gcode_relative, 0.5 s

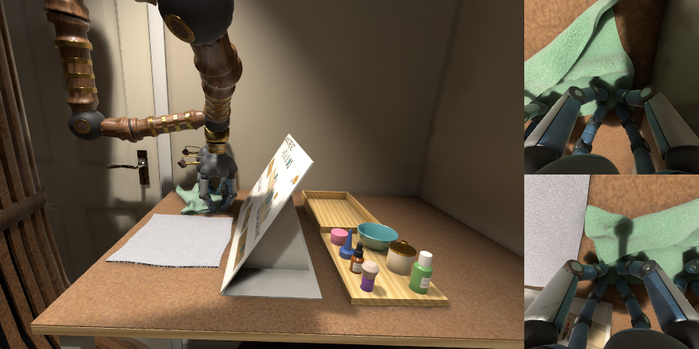R 499 128 21, 0 0 -100, 65 76 0, 31, tips 0 -24 179, 26 0 179, 0 26 180, -26 0 179. L 487 287 21, 0 0 -100, -58 81 0, 30, tips 0 23 179, 24 0 180, 0 -27 180, -24 0 179. Base. Camera 505 -675 349, 17 95 -27, 99 -17 4

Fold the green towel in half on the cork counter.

T1 G91 G1 X0.0 Y0.0 Z0.0 A0.0 B0.0 C0.0 S11.2
T1 M100 (thumb) 0.0 8.1 0.2
T1 M100 (index) -7.1 -0.7 0.0
T1 M100 (middle) 0.5 -6.5 0.5
T1 M100 (ring) 7.6 0.0 0.5
T2 G91 G1 X-0.2 Y-0.4 Z-0.4 A0.0 B0.0 C0.0 S18.0
T2 M100 (thumb) 0.0 -6.8 0.1
T2 M100 (index) -8.9 -0.1 0.0
T2 M100 (middle) 0.1 -2.3 -1.1
T2 M100 (ring) 6.1 0.1 0.3
